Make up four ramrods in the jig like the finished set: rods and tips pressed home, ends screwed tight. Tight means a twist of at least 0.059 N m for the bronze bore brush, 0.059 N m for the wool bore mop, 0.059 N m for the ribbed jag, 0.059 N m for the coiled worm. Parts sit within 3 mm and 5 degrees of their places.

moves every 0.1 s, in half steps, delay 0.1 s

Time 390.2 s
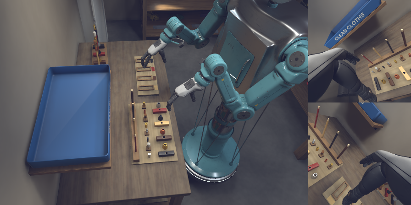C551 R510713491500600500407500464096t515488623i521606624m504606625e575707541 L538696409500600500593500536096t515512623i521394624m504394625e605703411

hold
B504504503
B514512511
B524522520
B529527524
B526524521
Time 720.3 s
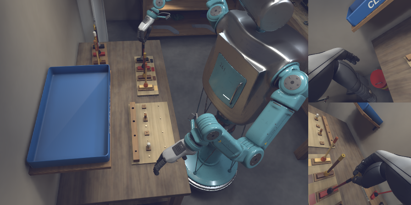C551 R495714543494600496426493433002t515538624i524554625m507554626e575635580 L524704344501600500590500543096t515512623i521394624m504394625e598705357

R500498500t500499500i500501500m500501500
Rt500499500i500501500
Rt500498500i500502500m500502500
Rt500498500i500502500m500502500
R500498500t500495500i500505500m500506500
R500496500t500491500i500511500m500513499
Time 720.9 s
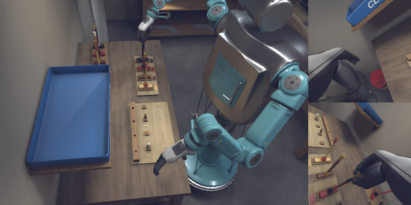C551 R495714543494600496426493433007t515535625i524557625m506557626e576637580 L524704344501600500590500543096t515512623i521394624m504394625e598705357

R500490500t500487500i500515500m500515499
R500470500
R501452494m500505500
R503462459501498498500
R506488418
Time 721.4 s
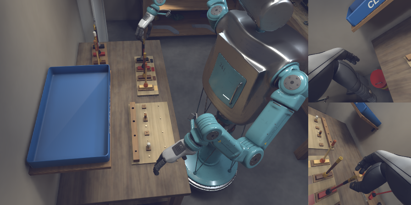C551 R495708542494600496426493433036t515522625i524572625m507573625e577635580 L524703344501600500590500543096t515512623i521394624m504394625e598705357

R506506395501496498500
R507512392e446490486
R509514393500496500500
R510514391498496499500
R508514390499496497500
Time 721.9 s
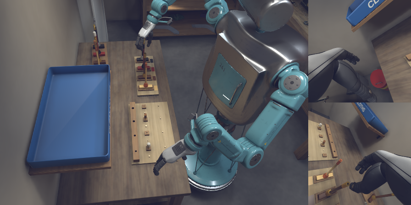C551 R497708517496600498428495430037t515521625i524573625m507573625e566632577 L524704344501600500590499543096t515512623i521394624m504394625e598705357

R506514391501496498500
R505514393
R506516395500498500500
R506520394500496500500
R506526394500496500500
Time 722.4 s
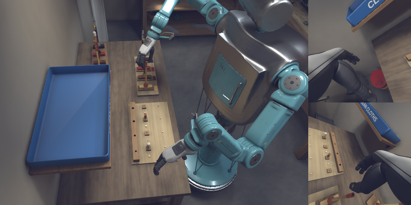C551 R499713488497600498431497428037t515521625i524573625m507573625e546654572 L524703344501600500590500543096t515512623i521394624m504394625e598705357

R507534396500496500500e435598425
R508540399500496500500
R507544401500496500500
R507546401501496498500
R507546401500496500500
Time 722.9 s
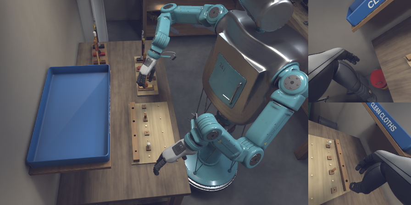C551 R500722460498600498433497426037t515521625i524573625m507573625e529680551 L524703344501600500590500543096t515512623i521394624m504394625e598705357

R507546401500496500500
R509546402500496500500
R507546401500496500500
R506546403500496500500
R506546403500496500500e498524407
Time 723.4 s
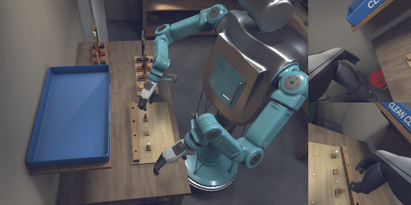C551 R502734433499600499436499423037t515521625i524573625m507573625e524695525 L524703344501600500590500543096t515512623i521394624m504394625e598705357

R506546403500496500500
R506546403500496500500
R506546403500496500500
R506544407500496500500
R504542430500496500500
